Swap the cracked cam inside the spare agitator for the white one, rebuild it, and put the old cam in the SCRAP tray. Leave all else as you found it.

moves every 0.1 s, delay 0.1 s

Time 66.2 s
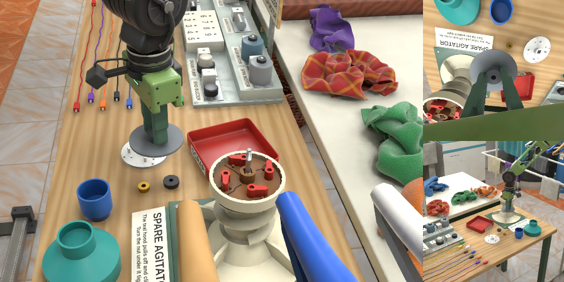C539 R476628403500600500450500587027e416482348

R456533527
R456534527
R457535526
R460536525
R467541520
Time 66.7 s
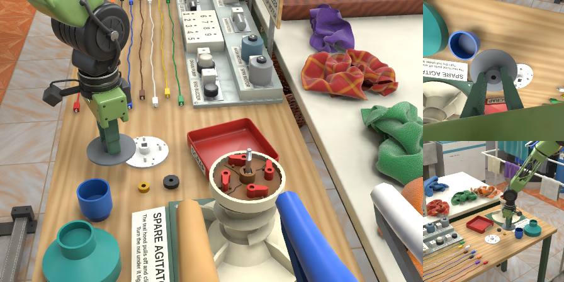C539 R453647417500600500450500587027e410488364

R476543515
R488537508
R496528502
R499519500
R500514500
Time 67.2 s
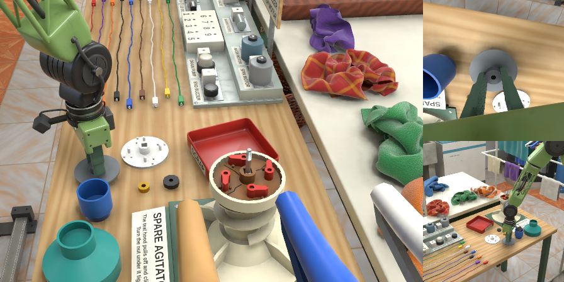C539 R444666423500600500450500587027e413500380

R500507500
hold
hold
R500500500500500500512
hold
hold
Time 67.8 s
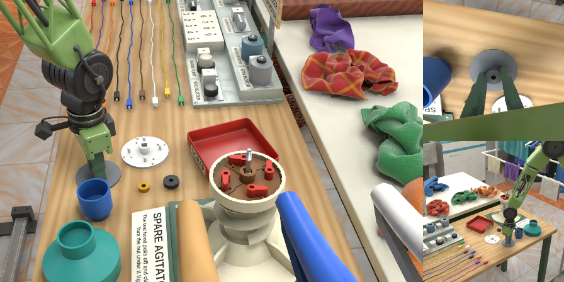C539 R444668423500600500450500587027e414501381

hold
R500498500
R500490500
R501480499
R505470496500502500500
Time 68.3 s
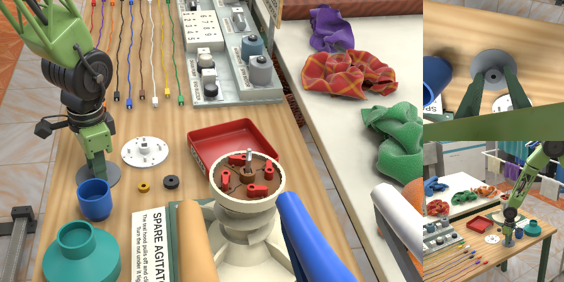C539 R444667423500600500450500587039e413500380

R512466493500505500500
R523467486500510500500
R533470480500515500497
R540470475500518500500
R543468474500519500500
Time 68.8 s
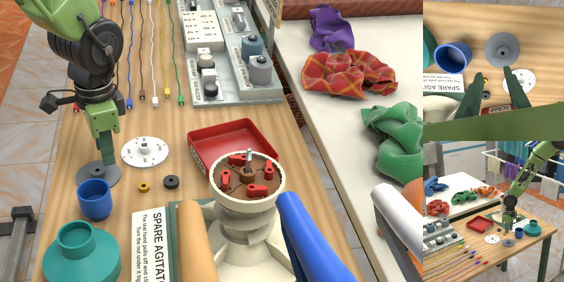C539 R455649416500600500466500594036e413489364

R544468473500519500500
R544468474499519500500
R543468473499519500500
R544468474500520499497
R544467473500520499500
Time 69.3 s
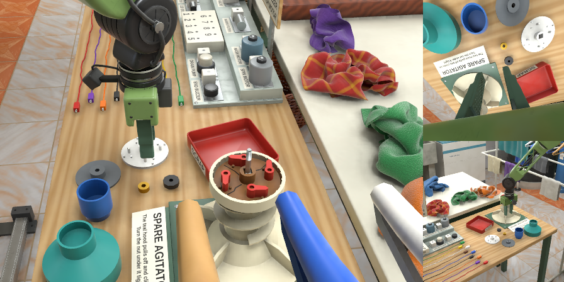C539 R476633403499600500497500600036e418485351

R544468473500519500500
R544469474500519500500
R543468474500519500500
R542469474499518500500
R540472475499518500500
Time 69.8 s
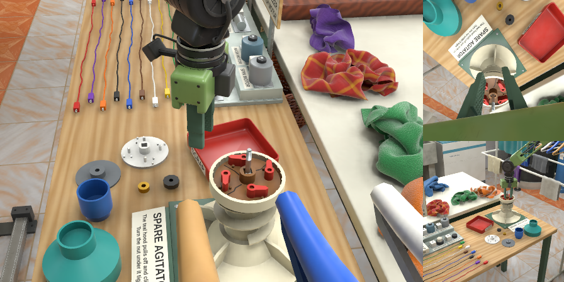C539 R501614387499600500536500593033e424482335

R532482480500515499500
R524495485500511499500
R514509493
R505517498500502500500
R500513500
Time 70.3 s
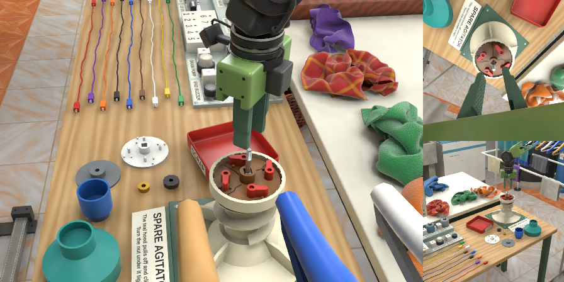C539 R514609379500600500553500584033e429483332

hold
hold
hold
R500510500
R500520500
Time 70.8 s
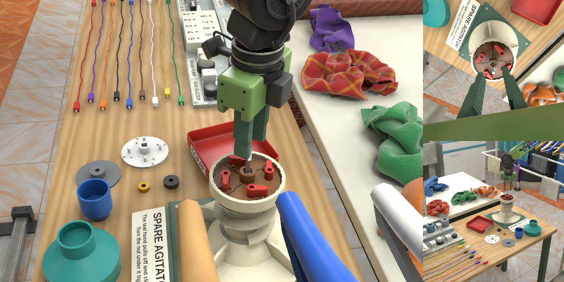C539 R514613378500600500554500584033e430484332

R500528501
R500527500
R500524500
R500517500
R500508500
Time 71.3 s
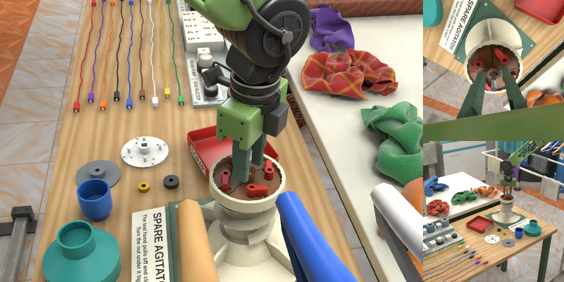C539 R514626379500600500554500584033e436489336

R500503500
hold
R500500500500500500486
hold
hold
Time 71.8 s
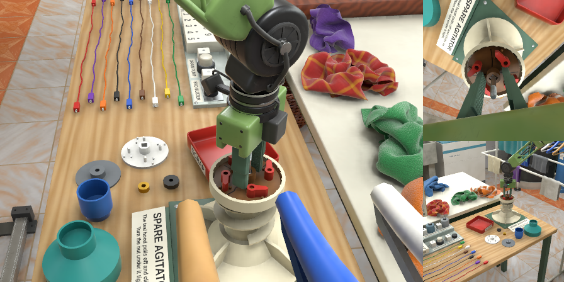C539 R514627379500600500554500584031e436490336

hold
hold
hold
R500490500
R500478500
R499466500
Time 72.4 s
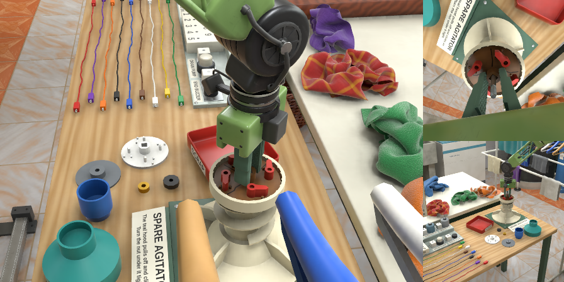C539 R514626379500600500554500584023e436489335

R500460501
R499458507
R499463516
R498484533499499500500
R498506548
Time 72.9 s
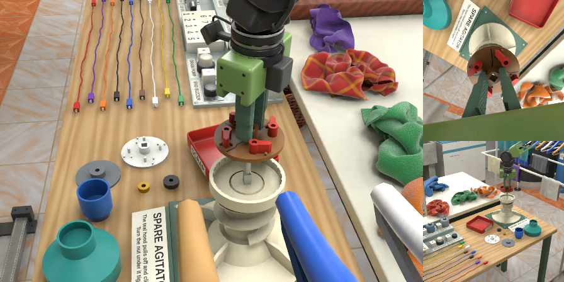C539 R514606382500600500554500584023e428483333

R498524555500499500500
R497530552
R497536547501499500500
R498541545
R498543542
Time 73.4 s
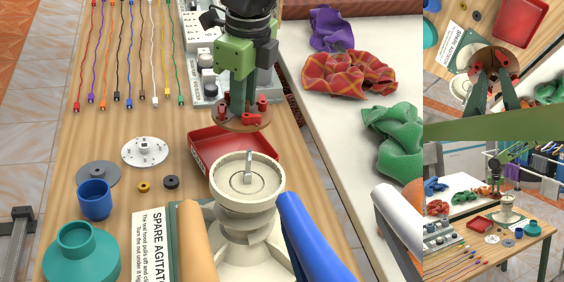C539 R513617408500600500552500585023e433494350

R498543541
R497543541500499500500
R497543540
R497543535
R499540528501499499500
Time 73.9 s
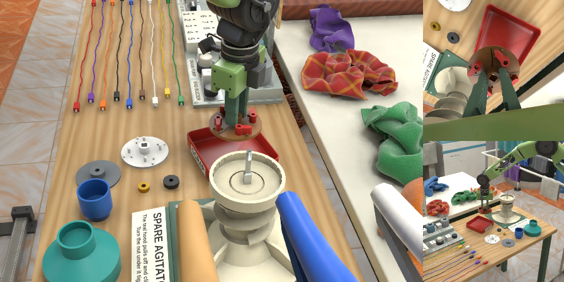C539 R512640430499600499551501586023e440511368

R499532517
R500523506
R500511500
hold
hold
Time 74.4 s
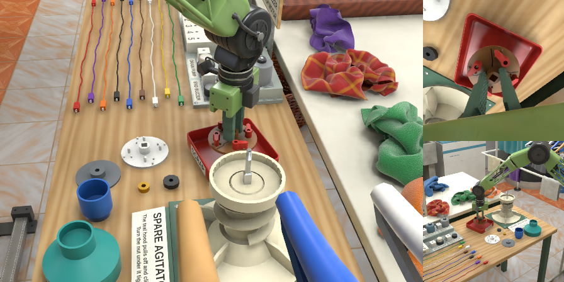C539 R511656438500600500551500586023e444521376

R500500500
R500502500
R501509500
R501517501500501500500
R501521501
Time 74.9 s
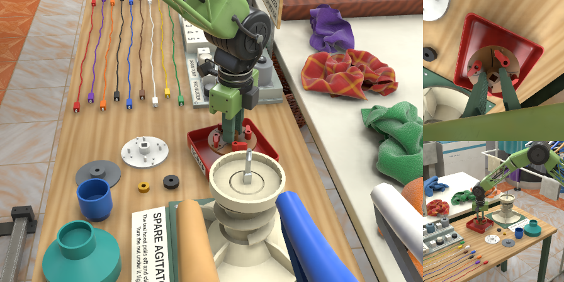C539 R511657438500600500551500586023e444521377

R500518501
R500513500
R500511500
R500506500
hold
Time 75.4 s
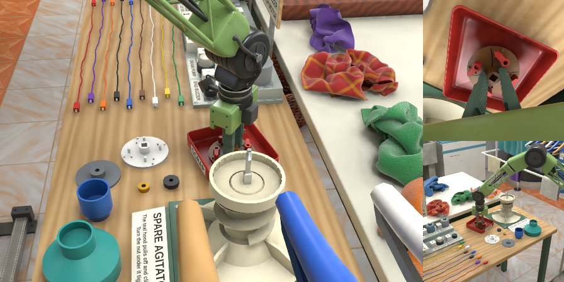C539 R512666438500600500551500586023e447526379

hold
R500500500500500500510
R500500500500500500509
hold
hold
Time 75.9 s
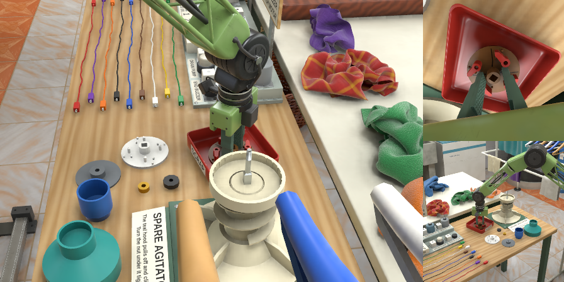C539 R512666438500600500551500586032e447527379

R500495500
R500485500
R503479501500495500500
R507481503500487500503
R513489506500477500506
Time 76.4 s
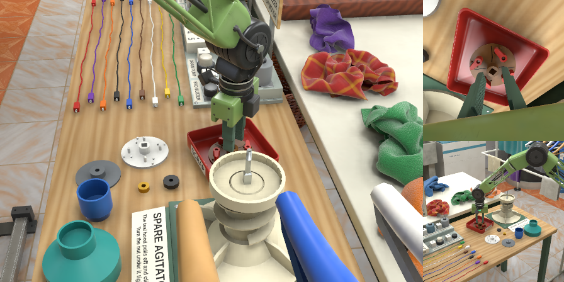C539 R513659438500600500544500590034e446524378

R518494508500467500500
R517502507500469500500
R511509504500479500500
R505509502500489500500
R502505501
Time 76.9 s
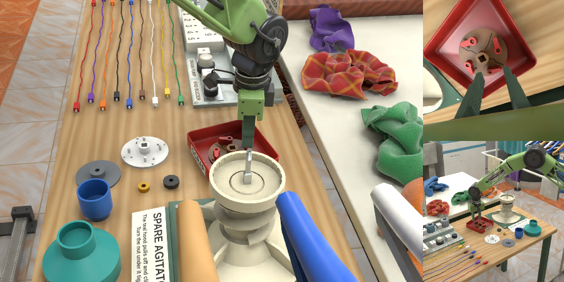C539 R520660441500600500503500600038e449528379

hold
hold
R500507500500501500500
R500513500
R500515500
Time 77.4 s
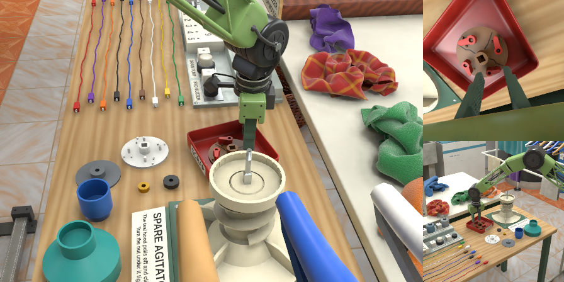C539 R520662441500600500502500600038e450530379

R500511500
hold
R500502500
R499500500500500500490
hold
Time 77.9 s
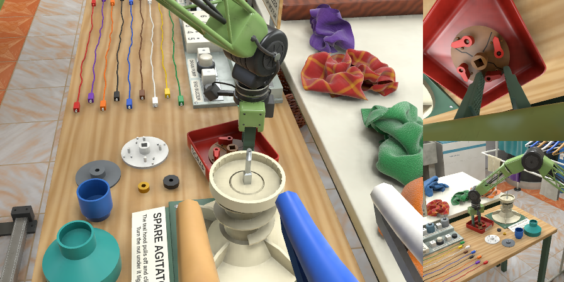C539 R520666441500600500502500600035e451532381

R500500500
hold
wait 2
R500489500500500500495
R497479500
R484475501
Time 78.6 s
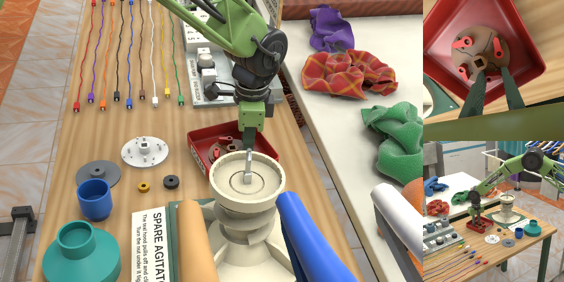C539 R520665441500600500502500600030e451532380

R468481502
R452488503
R442495503
R438500503
R439501502
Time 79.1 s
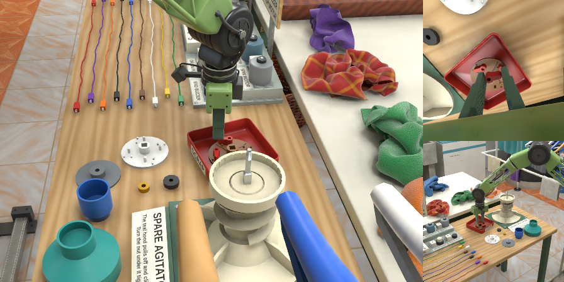C539 R501657443500600500502500600030e438519380

R442502502500499501500
R450505503
R469512502
R488517501
R498513500
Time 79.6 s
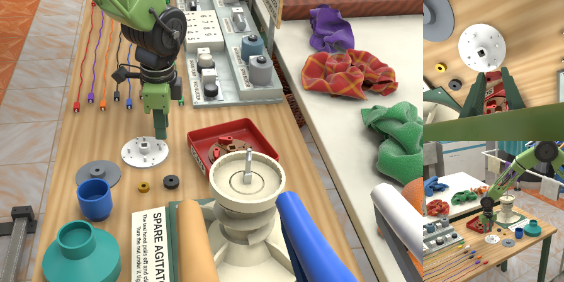C539 R474660444500600500501500600030e425512385

hold
hold
R501501500
hold
hold
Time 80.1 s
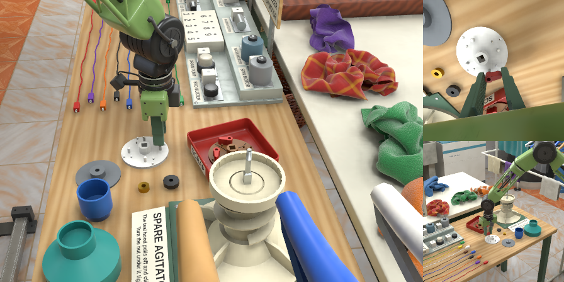C539 R474663444500600500501500600030e425512385

R500501500
R500503500500501500500
R500505500500502500500
R500506500
R500506500
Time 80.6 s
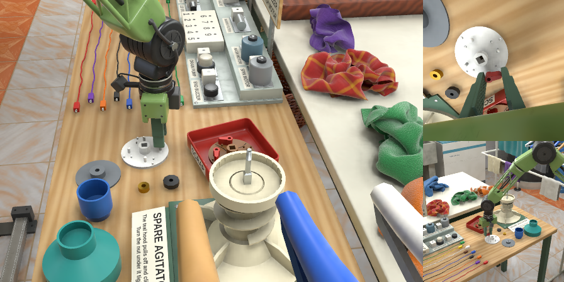C539 R474664444500600500503500600030e426513386

R500506500
R500506500
R500505500
R500504500
hold
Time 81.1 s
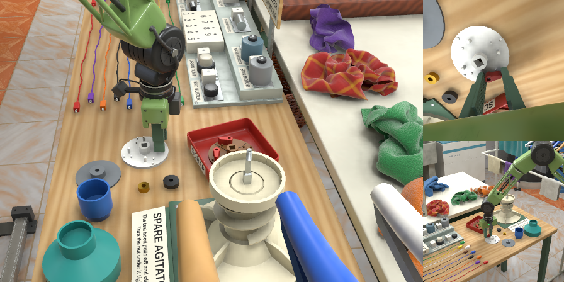C539 R474667444500600500503500600030e427515387

hold
hold
R500500500500500500510
R500500500500500500509
hold
hold
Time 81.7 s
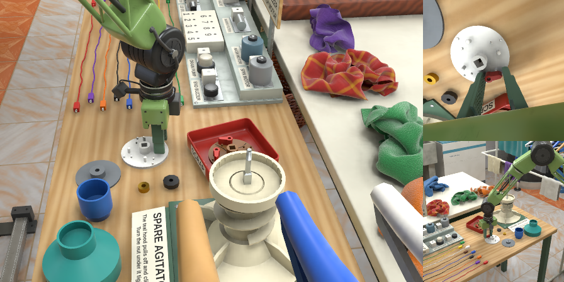C539 R474667444500600500503500600039e427515387

R500498499
R500490499
R502481499
R514476496
R529478492
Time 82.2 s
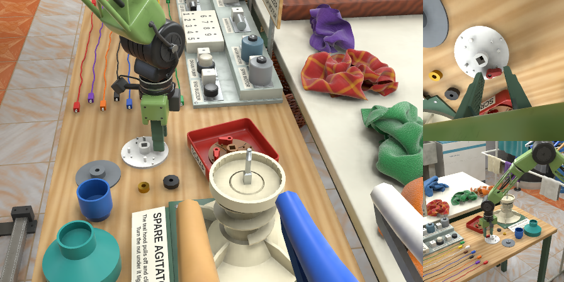C539 R474663444500600500503500600039e426513385

R543485487
R551493484500499500500
R552499484
R546502487
R529508492
